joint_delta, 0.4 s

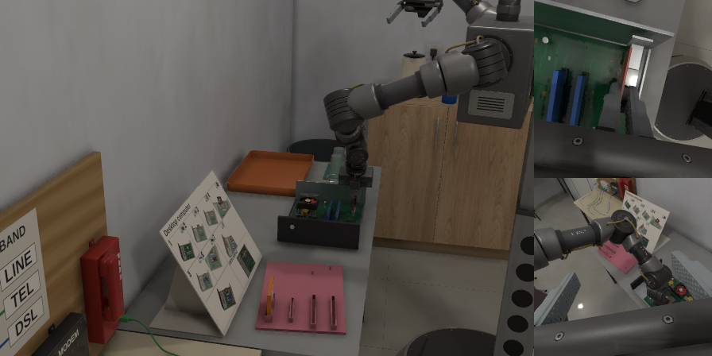R joints 123 30 -67 142 -51 -2 -27, 331 25 668, 26 83 -50, 95 -30 -1, 110. L joints 69 16 -115 92 -38 -18 -100, 453 37 69, 7 -35 -94, -97 -23 1, 8. Torso joints 861. Base. Camera -127 1975 893, 40 -85 -35, -90 -43 1

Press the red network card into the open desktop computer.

L495498498491506501493492 B500500500
